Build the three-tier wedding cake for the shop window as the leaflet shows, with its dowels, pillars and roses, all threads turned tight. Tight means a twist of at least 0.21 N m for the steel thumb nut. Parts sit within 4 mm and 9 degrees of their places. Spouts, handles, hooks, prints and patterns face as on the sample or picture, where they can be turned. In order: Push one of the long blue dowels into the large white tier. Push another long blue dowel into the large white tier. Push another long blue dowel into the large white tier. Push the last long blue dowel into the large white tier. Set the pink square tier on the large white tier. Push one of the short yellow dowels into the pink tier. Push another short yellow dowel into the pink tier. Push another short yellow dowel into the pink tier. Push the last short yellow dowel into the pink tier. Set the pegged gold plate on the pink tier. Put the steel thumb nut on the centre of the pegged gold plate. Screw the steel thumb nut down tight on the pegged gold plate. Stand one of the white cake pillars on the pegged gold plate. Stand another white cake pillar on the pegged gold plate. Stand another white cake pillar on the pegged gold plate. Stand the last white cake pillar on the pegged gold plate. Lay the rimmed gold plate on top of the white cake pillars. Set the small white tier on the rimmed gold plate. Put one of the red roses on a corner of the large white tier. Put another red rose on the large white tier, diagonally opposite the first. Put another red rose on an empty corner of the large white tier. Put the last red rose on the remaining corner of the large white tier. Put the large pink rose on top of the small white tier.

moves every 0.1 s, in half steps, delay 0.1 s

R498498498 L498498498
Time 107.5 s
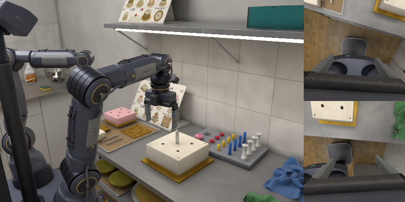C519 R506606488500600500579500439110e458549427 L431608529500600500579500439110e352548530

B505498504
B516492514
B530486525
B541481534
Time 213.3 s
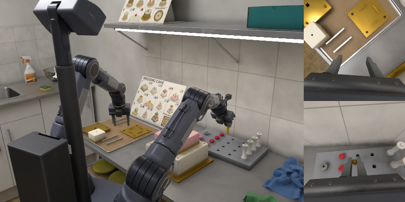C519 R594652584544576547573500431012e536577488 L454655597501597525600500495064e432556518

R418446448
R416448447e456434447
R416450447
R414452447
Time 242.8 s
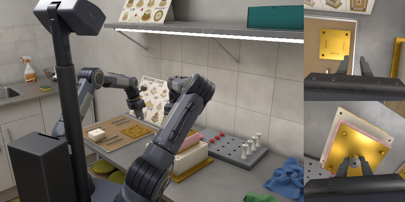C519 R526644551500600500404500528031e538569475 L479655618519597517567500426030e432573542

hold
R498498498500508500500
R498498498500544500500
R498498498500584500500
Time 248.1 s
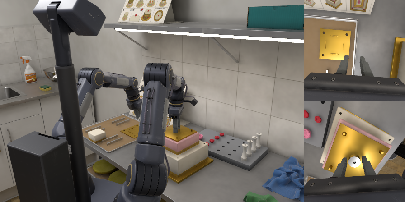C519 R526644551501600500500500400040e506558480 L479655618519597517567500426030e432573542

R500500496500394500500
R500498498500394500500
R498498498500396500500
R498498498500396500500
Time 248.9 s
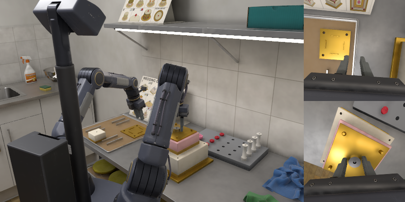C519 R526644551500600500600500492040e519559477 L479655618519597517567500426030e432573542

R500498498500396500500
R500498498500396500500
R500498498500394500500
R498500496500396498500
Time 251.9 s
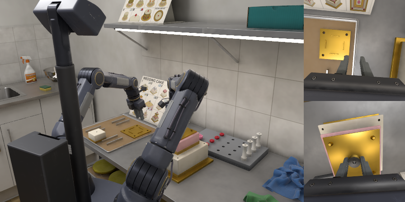C519 R526644551500600500454500589031e532565475 L479655618519597517567500426030e432573542

R498498498502604500500
R498498498500606500500
R498498498500606500500
R498498498502606500500
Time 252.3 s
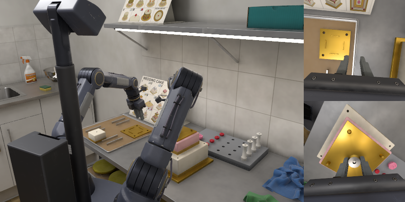C519 R526644551500600500531500595031e527563476 L479655618519597517567500426030e432573542

R498498498500606500500
R498498498500606500500
R498498498500604500500
R498498498500606500500
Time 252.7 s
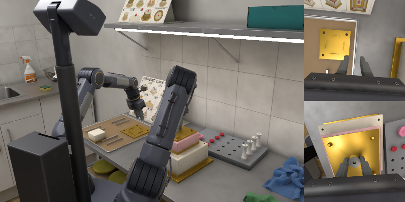C519 R526644551500600500589500546031e523561477 L479655618519597517567500426030e432573542

R498498498500608500500
R498498498500606500500
R498498498500606500500
R498498498500604500500
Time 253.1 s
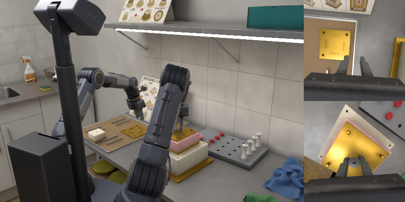C519 R526644551500600500591500458031e517559477 L479655618519597517567500426030e432573542

R498498498500604500500
R498498498500606500500
R498498498500604500500
R498498498500606500500
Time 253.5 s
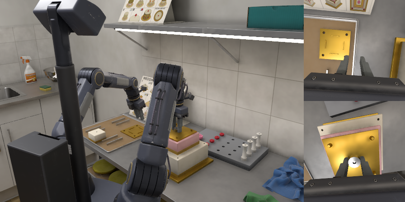C519 R526644551500600500544500410031e512558479 L479655618519597517567500426030e432573542

R498498498500606500500
R498498498500604500500
R498498498500604500500
R498498498500606500500e463502515
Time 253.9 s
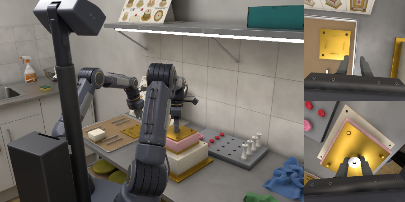C519 R526644551500600500457500410031e506558480 L479655618519597517567500426030e432573542

R498498498500604500500
R498498498500604500500
R498496498500604500500
R498496498500604500500
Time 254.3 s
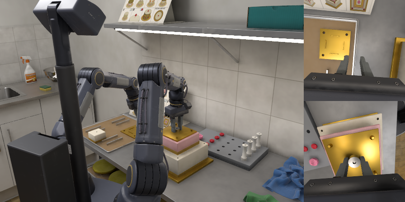C519 R526644551500600500409500458031e498558483 L479655618519597517567500426030e432573542

R498496498500604500500
R498496498500604500500
R498496498500582500500e465514517
R498496498500540500500
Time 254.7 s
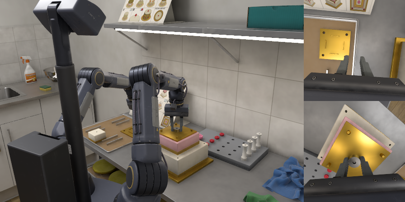C519 R526644551500600500405500531031e490560485 L479655618519597517567500426030e432573542

hold
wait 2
R498496498500498500510
R498496498500498500509
hold
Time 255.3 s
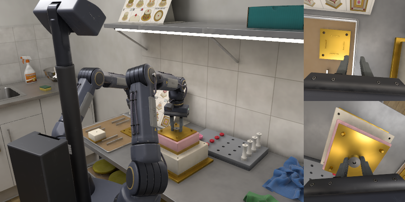C519 R526644551500600500406500533032e490561486 L479655618519597517567500426030e432573542

hold
hold
hold
R502500496500476500500
R502500496500434500500
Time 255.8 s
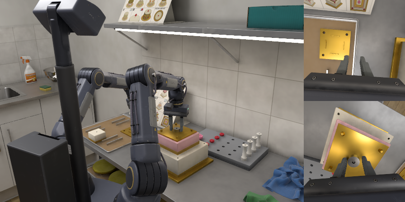C519 R526644551500600500403500525040e490560486 L479655618519597517567500426030e432573542

R500498498500406500500
R500498498500396500500
R500498498500396500500
R500498498500396500500
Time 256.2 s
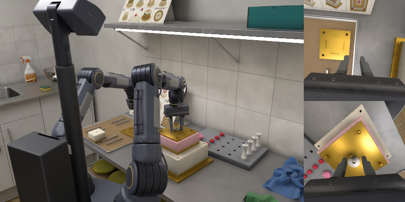C519 R526644551500600500411500454040e497559483 L479655618519597517567500426030e432573542

R500498498500394500500
R500498498500396500500
R500500496500394500500
R500500496500396500500
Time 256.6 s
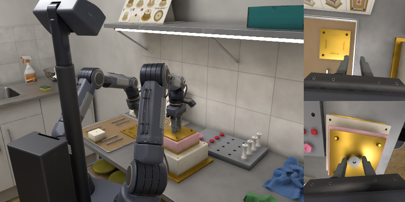C519 R526644551501600500470500405040e504558480 L479655618519597517567500426030e432573542

R500498498500392500500
R500498498500394502500
R498498498500394500500
R498498498500394500500
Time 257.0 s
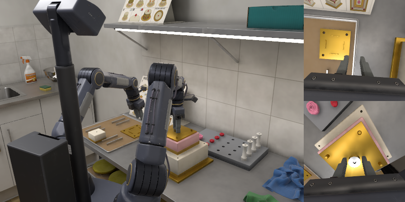C519 R526644551500600500539500408040e511558479 L479655618519597517567500426030e432573542

R500498498500394500500
R502500498500394500500
R500500498500394500500
R498498496500396500500
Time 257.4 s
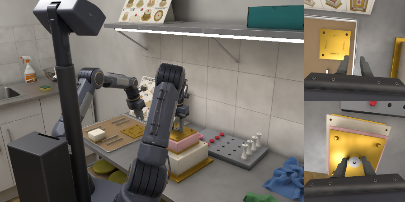C519 R526644551500600500593500463040e517559477 L479655618519597517567500426030e432573542

R498498498500396500500
R500498498500394500500
R500500498500396500500
R500498498500394500500
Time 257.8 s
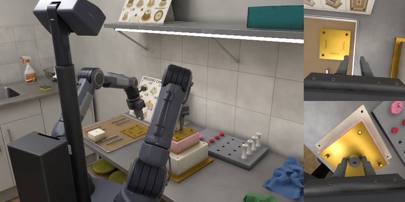C519 R526644551500600500588500548040e522561476 L479655618519597517567500426030e432573542

R500498498500394500500
R500498498500394500500
R498500498500396500500
R498500498502396500500
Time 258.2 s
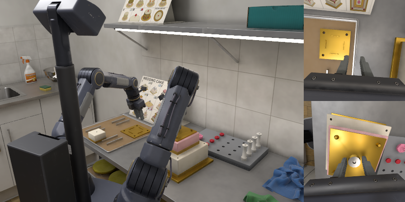C519 R526644551500600499527501596040e527563476 L479655618519597517567500426030e432573542

R500500498502394500500
R500498496500396500500
R498498498500394500500
R498498498500394500500
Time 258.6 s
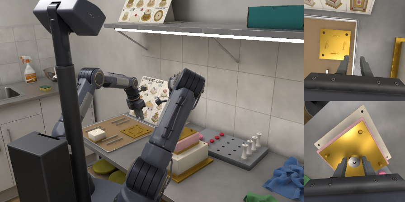C519 R526644551500600500451500587040e532565475 L479655618519597517567500426030e432573542

R500498498500394500500
R500498498502394500500
R500500498502420500500
R500500496500462500500
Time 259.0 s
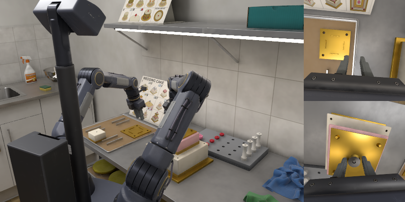C519 R526644551500600500407500537040e536568475 L479655618519597517567500426030e432573542

hold
hold
R498498498500500500460
hold
hold
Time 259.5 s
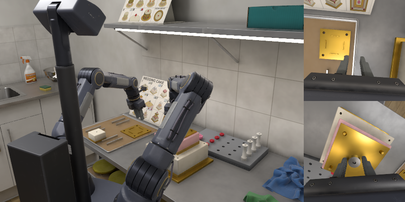C519 R526644551500600500404500528040e537568475 L479655618519597517567500426030e432573542

hold
hold
hold
R498500498500508500500
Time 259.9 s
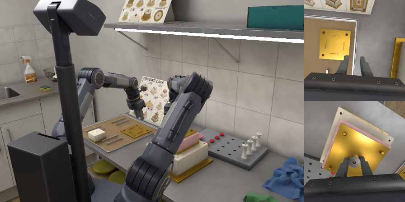C519 R526644551500600500404500528031e537568475 L479655618519597517567500426030e432573542

R498500498500544500500
R498500498500584500500
R498500498500602500500
R500500498500604500500 L500498498
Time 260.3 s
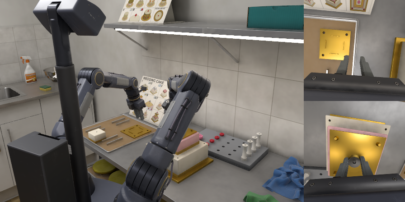C519 R526644551500600500437500578031e534566475 L479655618519597517567500426030e432573542

R500500498500604500500
R500500498500608500500
R500500498500604500500
R500500498500604500500
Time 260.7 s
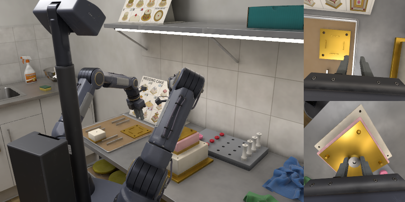C519 R526644551500600500502500600031e529563476 L479655618519597517567500426030e432573542

R500498498500606500500
R500498498500606500500e470490506
R500498498500606500500
R500498498500606500500
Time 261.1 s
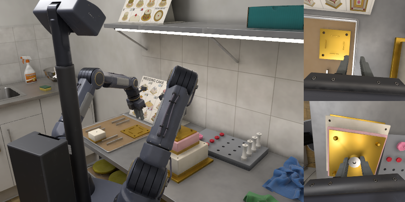C519 R526644551500600500578500562031e523561476 L479655618519597517567500426030e432573542

R500498496500608500500
R500498496500608500500
R498498496500604500500
R498498496500604500500
